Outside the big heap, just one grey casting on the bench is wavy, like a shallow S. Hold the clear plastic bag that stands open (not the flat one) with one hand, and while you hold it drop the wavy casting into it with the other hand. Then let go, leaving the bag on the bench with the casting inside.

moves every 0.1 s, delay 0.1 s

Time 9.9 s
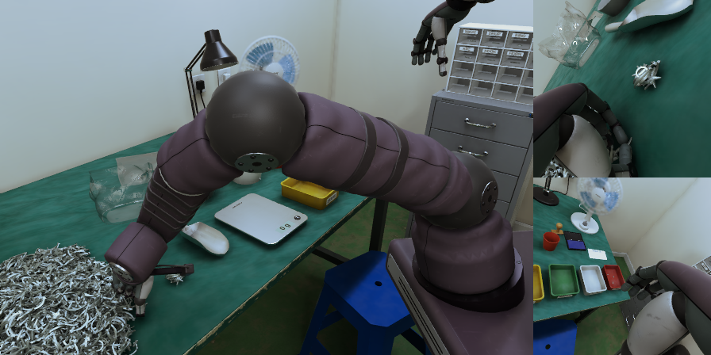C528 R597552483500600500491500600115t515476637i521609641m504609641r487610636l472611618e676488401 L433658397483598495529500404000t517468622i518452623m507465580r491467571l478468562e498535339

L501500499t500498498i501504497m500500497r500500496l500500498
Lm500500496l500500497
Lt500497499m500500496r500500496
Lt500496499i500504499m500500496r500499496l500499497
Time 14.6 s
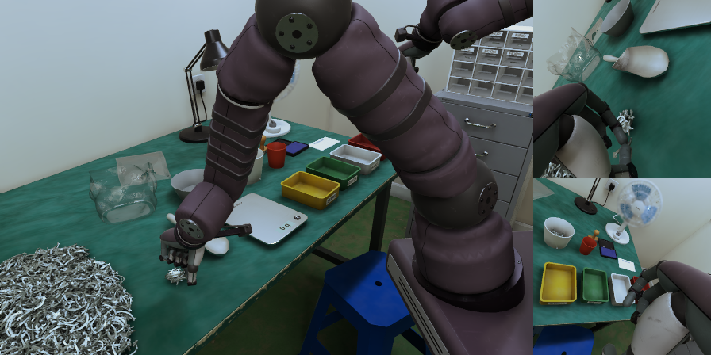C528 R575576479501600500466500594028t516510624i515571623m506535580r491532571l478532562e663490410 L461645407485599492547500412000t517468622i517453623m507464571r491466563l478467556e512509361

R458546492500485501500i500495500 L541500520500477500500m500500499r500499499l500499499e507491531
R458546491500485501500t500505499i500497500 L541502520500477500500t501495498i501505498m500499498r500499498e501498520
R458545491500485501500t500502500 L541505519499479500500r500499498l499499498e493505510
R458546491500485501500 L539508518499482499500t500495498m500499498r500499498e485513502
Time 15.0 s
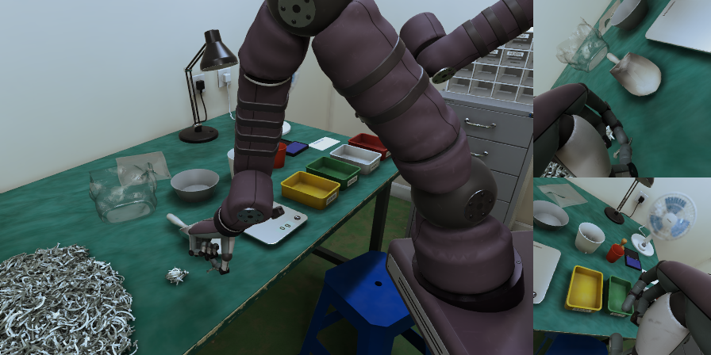C528 R562590476501600500452501587017t515518621i515565623m506535580r491532571l478532562e654493415 L473646413486598489566501425000t517468622i518453623m507464570r491465561l478466555e513506369

R458546492500485501500t500498500i501498499r500500499 L536513516499487499500l500500499e476522497
R458546492501485501500t500504499i501493497m500500497r500500497l500500498 L533517515500492499500e471528497
R457545492501486501500t500501500i500499500m500499500r500500499l500500501 L528520513
R458545492501486501500i499502501m500500501r500500501l500500501 L523521512
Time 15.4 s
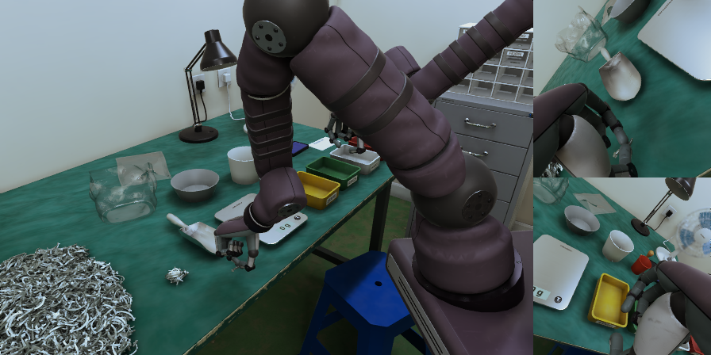C528 R548606474501600500437501578013t515520621i516561621m506535578r491532569l478532561e640500421 L485650419489598486576500435000t517468622i518453624m507463568r491464560l477466554e507512369

R461541492500487501500 L517519508t501497499i501503498
R467536494500488501500 L512515505m500501502r500501501l500500501
R475526495500491501500 L507509503500500500500r500501502l500501502
R483518497500494501500 L504505501i500503498m499501503
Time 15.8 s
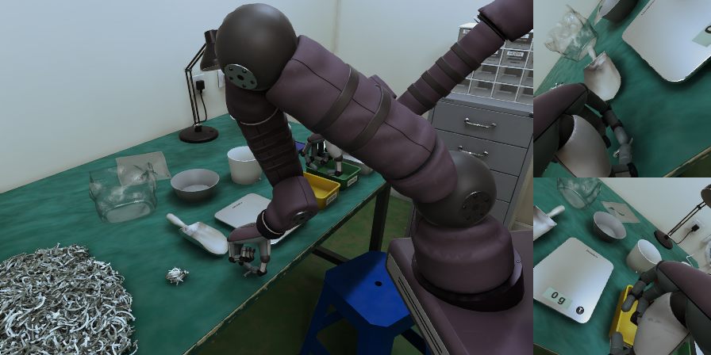C528 R535620471501600500426501567015t515520621i515564623m506535580r491532570l478532563e627508426 L490657422489598486577500436000t517468622i518453624m507464569r491465560l478466555e498522369

R491509498 L502502500t500497499r500501502
hold
hold
hold
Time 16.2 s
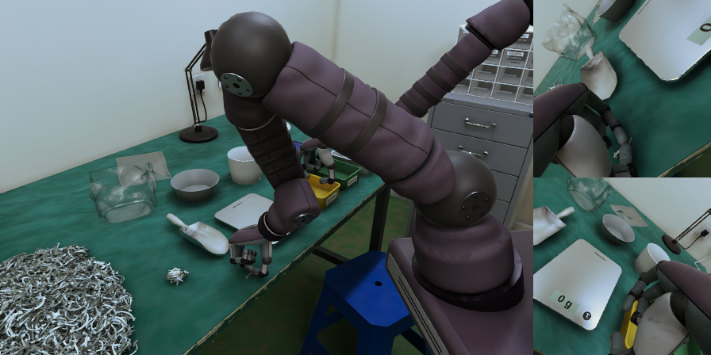C528 R531624471500600499423500564015t515520621i515564623m506535580r491532570l478532563e624513429 L491658422489598486577500436000t517468622i518453623m506465571r491466563l478467556e497524370

hold
hold
R501498499
R502498499
hold
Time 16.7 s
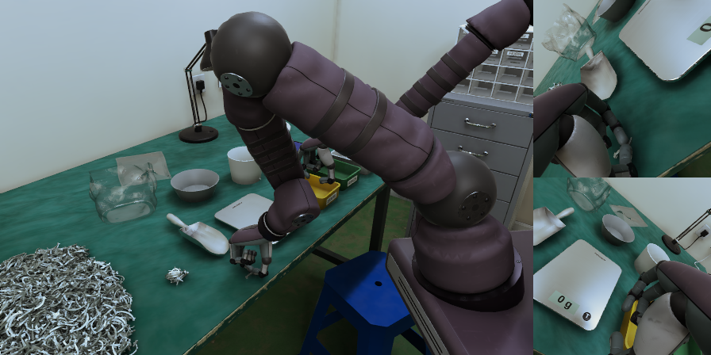C528 R531623471500600500423500564015t515520621i515564623m506535580r491532570l478532563e624513429 L491658422489598486577500436000t517468622i518453623m506465571r491466563l478467556e497524369

hold
R501499499
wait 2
Lt500498499i500502498l500500501
Lt500499500i500501500l500500501
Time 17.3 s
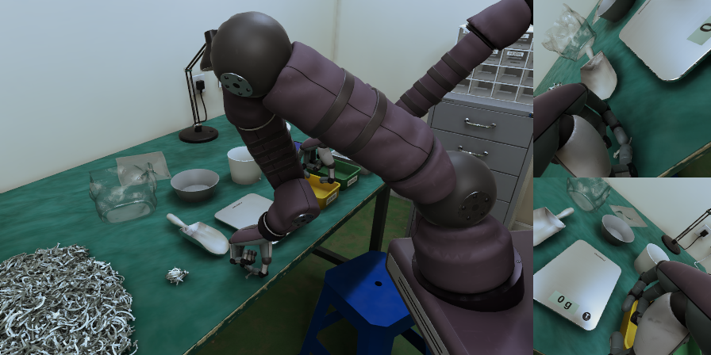C528 R531623471500600500423500564015t515520621i515564623m506535580r491532570l478532563e624512429 L490658422489598486577500436000t517468622i518453623m506465571r491466563l478467556e497524369

Lt500501500i500499500l500500499
Lt500504500i500497500l500500499
Lt499506500i499494500
Lt498511501i498485500m500500503r500501503l500501503
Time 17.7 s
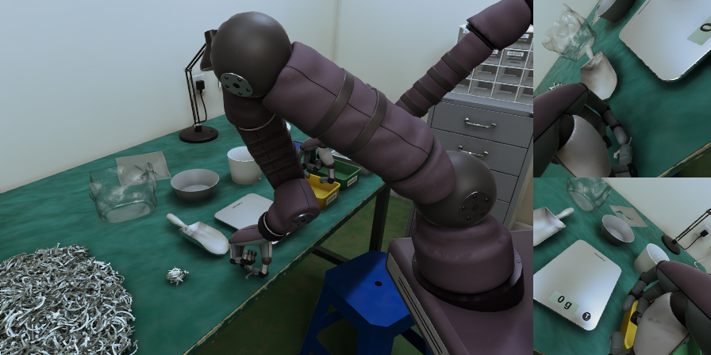C528 R531623471500600500423500564015t515520621i515564623m506535580r491532570l478532563e624512429 L490658422489598486577500436000t517469622i518452623m506464572r491466563l478467556e497524369

Lt499507501m500499504r500501505l500501505
Lt500504499m500499504r500501506l500501505
Lm500501505l500501504
Lt500500499
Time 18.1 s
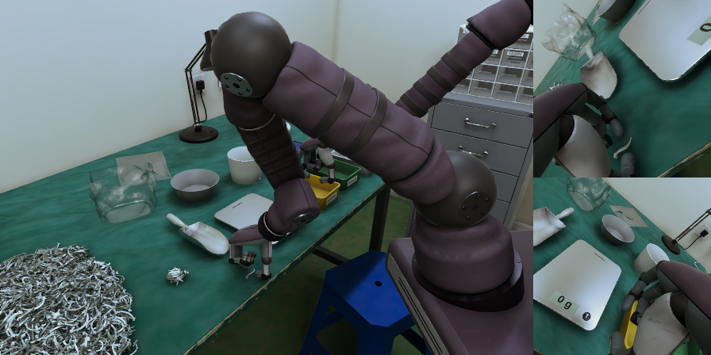C528 R531623471500600500423500564015t515520621i515564623m506535580r491532570l478532563e624512429 L491658422489598486577500436013t516479622i516438623m506464576r491468568l478468561e497524369

Lm500501503r500500501
hold
Li500500499
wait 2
L501496499
L500491500
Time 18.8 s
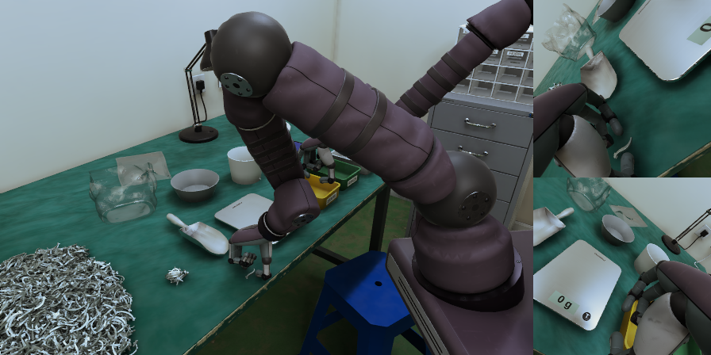C528 R531623471500600500423500564015t515520621i515564623m506535580r491532570l478532563e624512429 L490658422489598486577500436012t516479622i516437622m506465580r491468570l478469562e497524369

L499482501
L496472503
L491461505
L486451508
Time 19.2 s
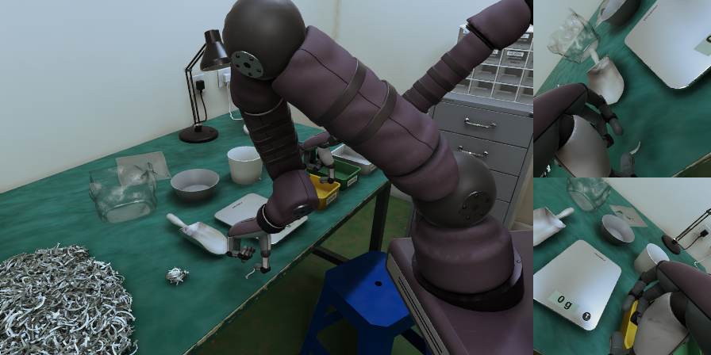C528 R531623471500600500423500564015t515520621i515564623m506535580r491532570l478532563e624512429 L489650423489598486577500436012t516479622i516437622m506465580r491468570l478469562e504515370

L481443510
L479439513
L479442513
L481448512
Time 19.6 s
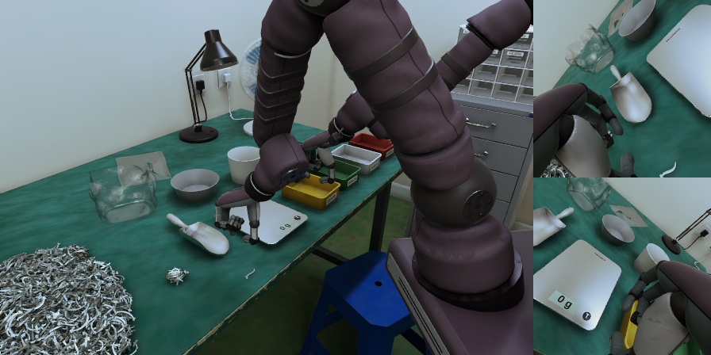C528 R531623471500600499423500564015t515520621i515564623m506535580r491532570l478532563e624512429 L483633426489598486577499436012t516479622i516437622m506465580r491468570l478469562e520501373

L485460510
L489472507
L494484504
hold
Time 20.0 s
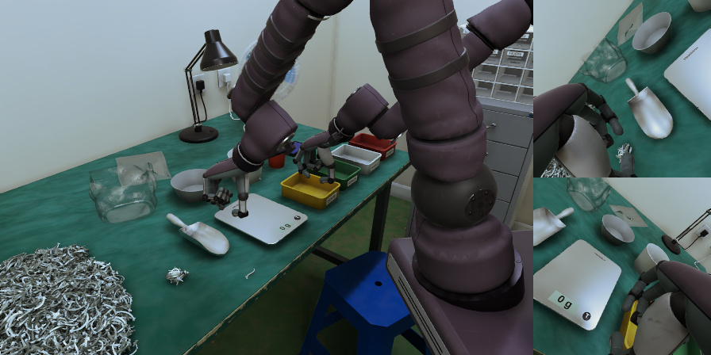C528 R531623471500600500423500564015t515520621i515564623m506535580r491532570l478532563e624512429 L478620430489598486577500436012t516479622i516437622m506465580r491468570l478469562e536492378

hold
hold
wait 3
L502499498
hold
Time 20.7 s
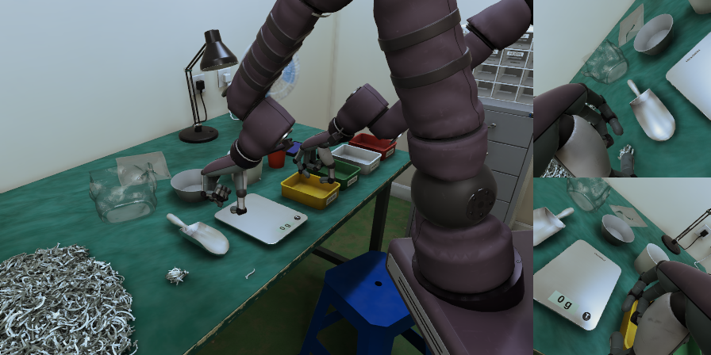C528 R531623471500600500423500564015t515520621i515564623m506535580r491532570l478532563e624512429 L477620430489598486577500436012t516479622i516437622m506465580r491468570l478469562e537492378

hold
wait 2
Lt500503504i500496504m500500505r500500501
Lt501515514i498481513m499497522r500501516l500502507
Lt500532518i502467517m498467551r498486545l498500534
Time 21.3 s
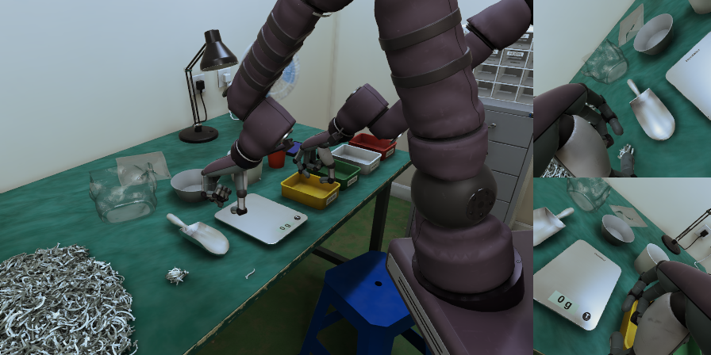C528 R531623471500600500423500564015t515520621i515564623m506535580r491532570l478532563e624512429 L478620430489598486577499436013t516479622i516436623m506465581r491468570l478469562e537492378

Lt502538511i503461512m498443552r496451561l493471559
L501499499t500530501i506474504m499434534r497425546l492429549
Lt499515497i504487500m500464509r499446520l494427521
Lt498506498m500478501r500476502l501451496
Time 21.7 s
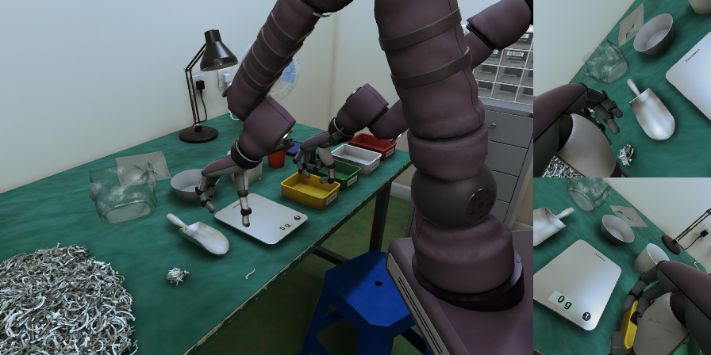C528 R531623471500600500423500564015t515520621i515564623m506535580r491532570l478532563e624512429 L478620430489598486577499436100t517519639i518394641m504412640r488423635l470440623e537492378

Lr500488499l503482493
Ll502493496
hold
R500499497 L498498501501500501500t500481502i500513500m500512500r500511500l500510500
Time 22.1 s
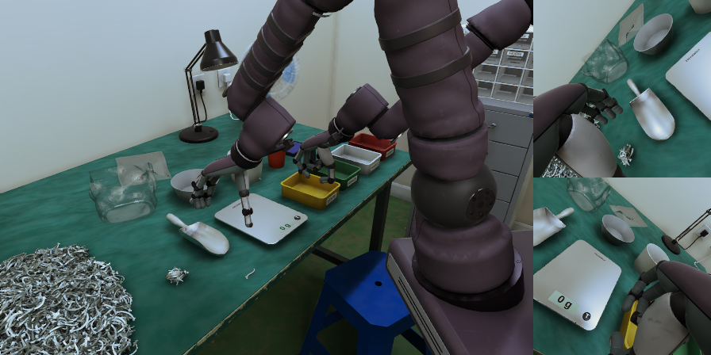C528 R531623471500600500423500564015t515520621i515564623m506535580r491532570l478532563e624512429 L478620430489598486577499436114t515525637i521391640m504390641r488391636l472393620e537492378

R497501493 L494497503502501501500r500512500l500512500
R491503486 L486494508505504502500t500484501i500512500m500512500r500511500l500511500
R484506478 L476491513509507502500t500488500i500512500m500512500r500511500l500510499
R480507473 L469488517511508503500t500494500i500513500m500512500r500511500l500510500
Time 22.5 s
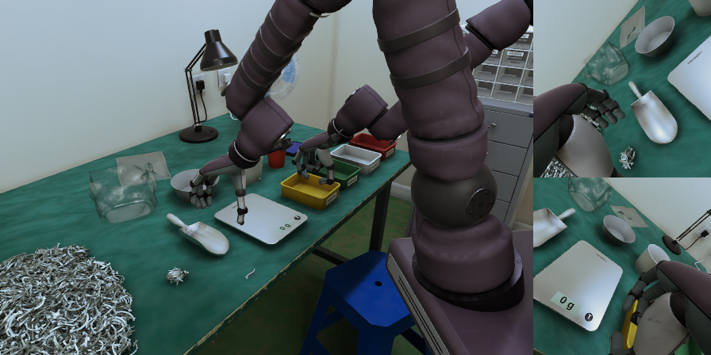C528 R530624469500600500423500564015t515520621i515564623m506535580r491532570l478532563e623513429 L476619431488599489576502435088t515506639i521404640m504403641r488402636l472405621e536492377

R480507472 L467488517511508503500t500496500i500512500m500512500r500511500l500505500
R481507473 L469488516511508503500t500498500i500505500m500505500r500505500l500503500
R480507472501501500500 L468488517511508503500t500501500i501500500m500500499r500505500e477511486
R477509467 L462486522513510504500t500496501i500502500m500500499l500502500e467520474
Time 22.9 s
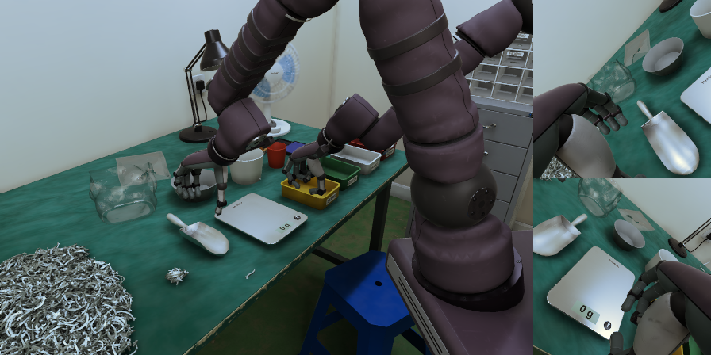C528 R522627459500600500423500564015t515520621i515564623m506535580r491532570l478532563e616516425 L463615438485599503568513428067t515499639i521418640m504416641r488415636l472414621e529496374

R472511461 L454484526515511505500t500501500i501500500m500501500e458528466
R469511458 L449485529513511504500t500497500i500502500e456530476
R469512459500501500500 L449488529509510502500t500495500i500503500m500502500e461529495
R474510465 L456494527504508500500m500502500
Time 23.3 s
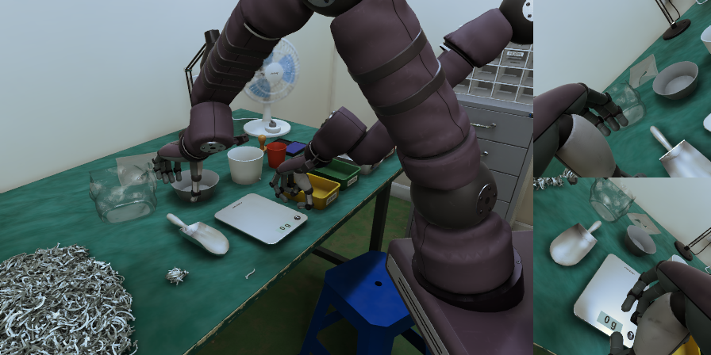C528 R514630448500600500424500565015t515520621i515564623m506535580r491532570l478532563e610519421 L450611446482597519559526424066t515498640i521418640m504417640r488418636l472415621e519502367

R479509471 L464498523500505499500t499500500i500501500m500501500
R483506475 L470499520497503499500t500503500i500498500m500501500
R484506477 L472499518496503498500t500504500e487512530
R484507477 L470500519495503498500e484517525
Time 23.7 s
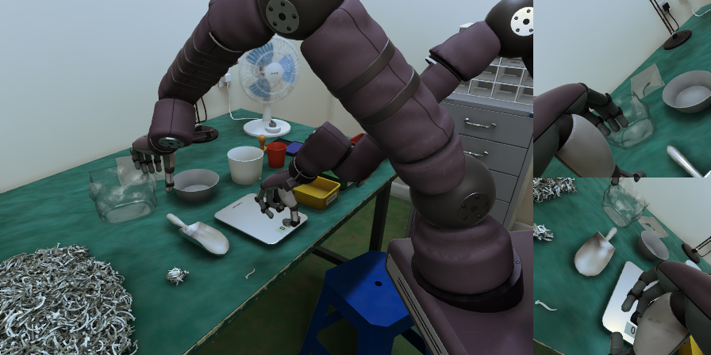C528 R506633438500600500425500566015t515520621i515564623m506535580r491532570l478532563e603523416 L436611455485596522554526420061t515495640i521420640m504418640r488418636l472415621e511508374

R483508477 L468501520494503497500e479523519
R483509476 L466502522493502497500e476528517
R484514477501501500500 L460502526492503496500e470538520
R486520479 L453503531491503495500e463553525
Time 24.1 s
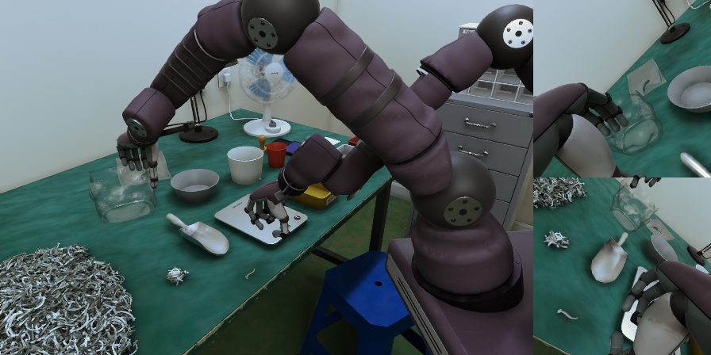C528 R500636430500600500424500566015t515520621i515564623m506535580r491532570l478532563e598527412 L426611461490598516551519416064t515498640i521419640m504419640r488418636l472415621e505515381

R489525484 L451504532490503495500e461565529
R494527490 L454504529490503495500e466573533
R498523495 L463502522493502497500e476566534
R500517498 L474501513495501498500e486553532
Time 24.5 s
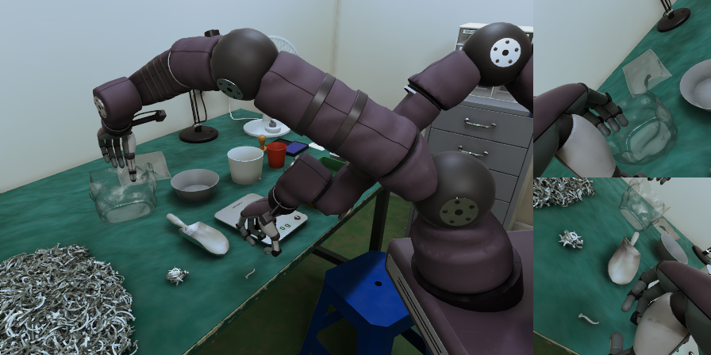C528 R496644424501600501425500566015t515520621i515564623m506535580r491532570l478532563e593533409 L410613472498600505549505413064t515498640i521419640m504419640r488418636l472415621e493534391

R501509499 L485501505e494533521
hold
hold
hold
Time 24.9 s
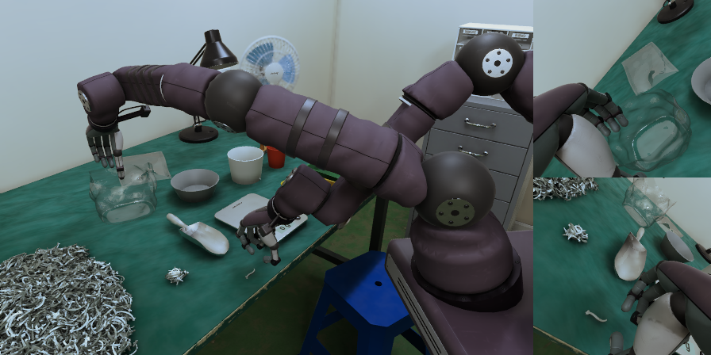C528 R495649424501600501425500566015t515520621i515564623m506535580r491532570l478532563e591536408 L403614475500600500548500412064t515498640i521419640m504419640r488418636l472415621e489548399

hold
L501498499500500500500
hold
hold
hold
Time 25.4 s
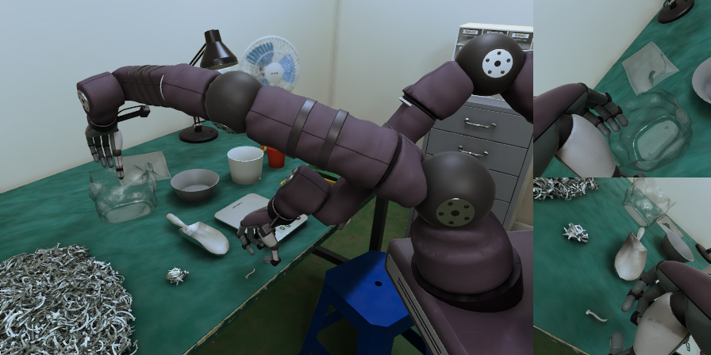C528 R495649424501600501425500566015t515520621i515564623m506535580r491532570l478532563e591536408 L403614475500600500548500412064t515498640i521419640m504419640r488418636l472415621e489548399

hold
R499502498 L502503500t500496500i500503500m500503500r500504500l500503500
R497505497 L502508500t500494500i500505500m500505500r500505500l500505500
R494510495499500501500 L501515501500501500500i500505500r500505500l500505500e495516498
R492513494 L501521501i500505500m500505500r500505500l500505500e493520496
R491517493 L501526501i500505500m500505500r500505500l500505500e492523495
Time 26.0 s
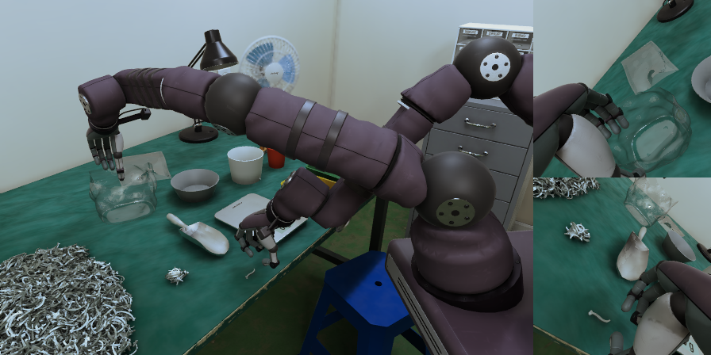C528 R494650423500600501425500566015t515520621i515564623m506535580r491532570l478532563e590538408 L403616475500600500548500412055t515493640i521423641m504423640r488422636l472420621e489549399

R492518493 L501528501t500499500i500505500r500506500l500505500e493523497
R494515496 L501526500t500498499i500505500m500504500r500506500l500505500e495521496
R497511497 L502523500t500497499i500505500m500504500r500506500l500505500
R499507499 L502517499t500497500i500505500m500504500r500506500l500505500
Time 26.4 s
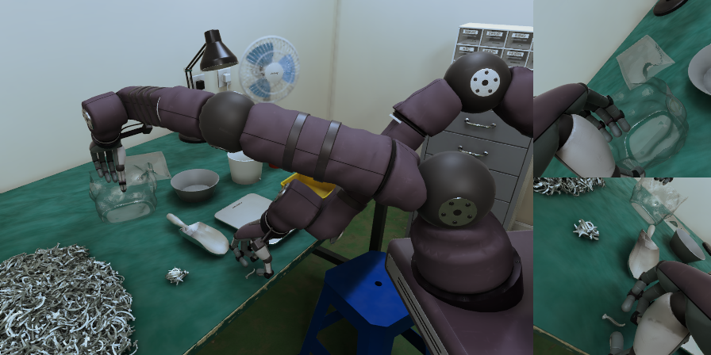C528 R491656421500600500425500566015t515520621i515564623m506535580r491532570l478532563e587544407 L403626476500600500547500412047t515491640i521429641m504428640r488429636l472426621e486556397

R500504499 L502511499t500497500i500505500m500504500r500506500l500505500
Lt500497500i500505500m500504500r500506500l500505500
Lt500495500i500505500m500504500r500506500l500505500
Lt500495500i500505500m500504500r500506500l500505500
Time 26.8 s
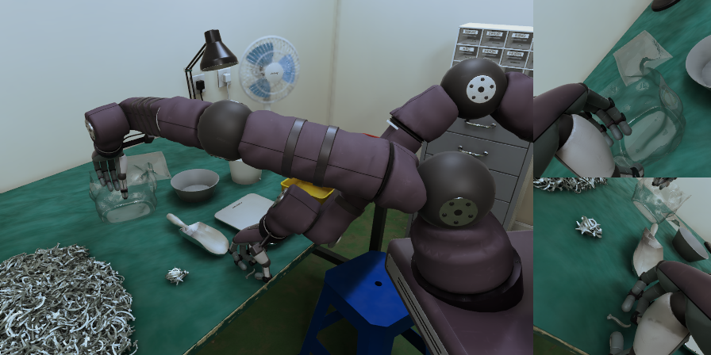C528 R491658421500600500425500566015t515520621i515564622m506535580r491532570l478532563e587546407 L403631476500600500547500412037t515487639i521436641m504433640r488437636l472432621e486559396

Lt500495500i500505500m500504500r500506500l500505500
Lt500495500i500505500m500504500r500506500l500505500
Lt500495500i500505500m500504500r500506500l500505500
Lt500495500i500505500m500504500r500506500l500505500
